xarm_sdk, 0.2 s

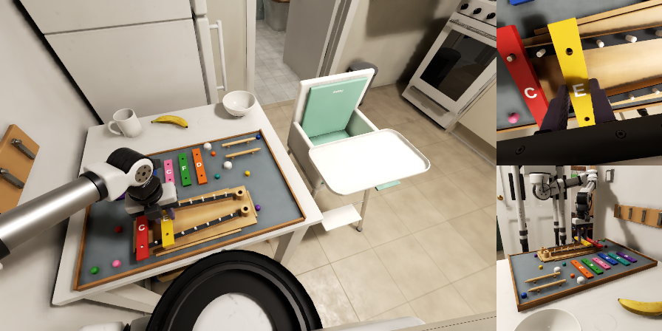R 532 182 87, -1 0 -100, 17 -99 0, 27. Base. Camera 244 -11 645, 61 -9 -79, -14 -99 0
arm.set_servo_cartesian([532.4, 181.8, 86.7, 180.0, 0.4, 9.6])
arm.set_gripper_position(206)
base.move(0.0, 0.0, 0.0)

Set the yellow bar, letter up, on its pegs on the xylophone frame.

arm.set_servo_cartesian([532.4, 181.7, 77.0, 180.1, 0.4, 9.5])
arm.set_gripper_position(4)
base.move(-0.1, 0.0, 0.0)
